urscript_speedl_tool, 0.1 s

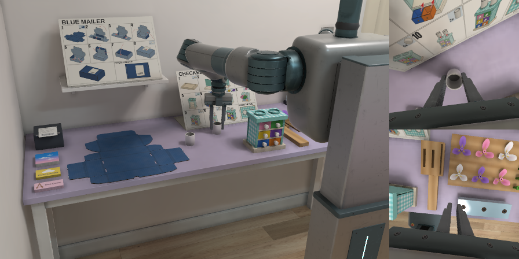R 584 546 1730, -1 100 0, 95 1 32, 14. L 119 726 1730, 0 100 0, 100 0 6, 42. Base. Camera 762, 1 39 92, 100 -1 0

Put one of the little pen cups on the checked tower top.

speedl(in_tool([0.000, 0.000, 0.000, 0.00, 0.00, 0.00]), a=5) # right
rq_move(227) # right
speedl(in_tool([-0.005, 0.002, -0.059, 0.00, 0.00, 0.00]), a=5) # left
rq_move(183) # left
set_base([0.000, 0.000, 0.00])
